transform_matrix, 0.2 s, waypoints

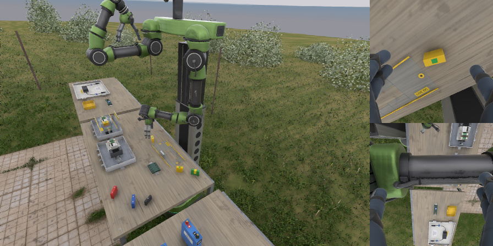R 241 -242 1632, 0 0 -100, 100 0 0, 126, tips 0 -75 146, 12 74 147, -12 74 147. L 236 -75 980, 0 0 -100, -74 -67 0, 112, tips 0 65 145, 12 -64 146, -12 -64 147. Base. Camera 814 943 1800, -58 -62 -54, -75 66 4
right matrix: 0.000 1.000 -0.002 0.241 1.000 0.000 0.001 -0.242 0.001 -0.002 -1.000 1.632; gripper: 0.126; thumb: 0.000 -0.075 0.146; index: 0.012 0.074 0.147; middle: -0.012 0.074 0.147
left matrix: 0.674 -0.739 -0.002 0.236 -0.739 -0.674 0.000 -0.075 -0.001 0.001 -1.000 0.980; gripper: 0.112; thumb: 0.000 0.065 0.145; index: 0.012 -0.064 0.146; middle: -0.012 -0.064 0.147
base: 0.000 0.000 0.000

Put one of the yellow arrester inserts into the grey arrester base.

right matrix: 0.000 1.000 -0.001 0.240 1.000 0.000 0.000 -0.241 0.000 -0.001 -1.000 1.632
left matrix: 0.787 -0.616 -0.010 0.221 -0.616 -0.788 -0.001 -0.073 -0.008 0.007 -1.000 0.970; gripper: 0.113; index: 0.012 -0.065 0.146
